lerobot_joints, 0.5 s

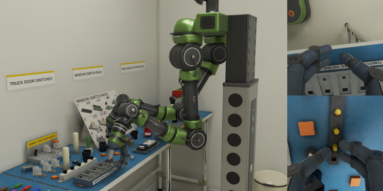R joints -46 26 83 -23 -81 -147, 504 161 22, -7 -7 -99, -98 -17 8, 12, tips 0 -15 145, 12 15 146, -12 14 146. L joints 48 -12 134 -19 -86 -155, 276 494 47, 0 0 -100, 21 98 0, 13, tips 0 15 145, 12 -14 147, -12 -15 147. Torso joints 542. Base. Camera -423 1545 545, 47 -87 -16, -88 -48 -1
{"right_j1.pos": -46.2, "right_j2.pos": 25.8, "right_j3.pos": 83.3, "right_j4.pos": -22.7, "right_j5.pos": -81.3, "right_j6.pos": -147.2, "right_grip.pos": 10, "right_thumb_x.pos": 0.0, "right_thumb_y.pos": -15.2, "right_thumb_z.pos": 145.4, "right_index_x.pos": 11.5, "right_index_y.pos": 14.6, "right_index_z.pos": 146.4, "right_middle_x.pos": -11.5, "right_middle_y.pos": 14.1, "right_middle_z.pos": 146.2, "left_j1.pos": 48.3, "left_j2.pos": -11.5, "left_j3.pos": 133.8, "left_j4.pos": -18.7, "left_j5.pos": -86.5, "left_j6.pos": -155.1, "left_grip.pos": 10, "left_thumb_x.pos": 0.0, "left_thumb_y.pos": 15.4, "left_thumb_z.pos": 145.3, "left_index_x.pos": 11.5, "left_index_y.pos": -14.3, "left_index_z.pos": 146.6, "left_middle_x.pos": -11.5, "left_middle_y.pos": -14.7, "left_middle_z.pos": 146.6, "t1.pos": 542.1, "forward.pos": 0.0, "left.pos": 0.0, "turn_left.pos": 0.0}

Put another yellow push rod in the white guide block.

{"right_j1.pos": -46.2, "right_j2.pos": 25.7, "right_j3.pos": 83.4, "right_j4.pos": -22.7, "right_j5.pos": -81.2, "right_j6.pos": -147.2, "right_grip.pos": 0, "right_thumb_x.pos": 0.0, "right_thumb_y.pos": -7.5, "right_thumb_z.pos": 145.4, "right_index_x.pos": 11.5, "right_index_y.pos": 7.3, "right_index_z.pos": 146.4, "right_middle_x.pos": -11.5, "right_middle_y.pos": 8.3, "right_middle_z.pos": 146.3, "left_j1.pos": 48.3, "left_j2.pos": -11.5, "left_j3.pos": 133.7, "left_j4.pos": -18.7, "left_j5.pos": -86.4, "left_j6.pos": -155.1, "left_grip.pos": 10, "left_thumb_x.pos": 0.0, "left_thumb_y.pos": 14.9, "left_thumb_z.pos": 145.5, "left_index_x.pos": 11.5, "left_index_y.pos": -14.2, "left_index_z.pos": 146.7, "left_middle_x.pos": -11.5, "left_middle_y.pos": -14.6, "left_middle_z.pos": 146.7, "t1.pos": 542.1, "forward.pos": 0.0, "left.pos": 0.1, "turn_left.pos": 0.0}
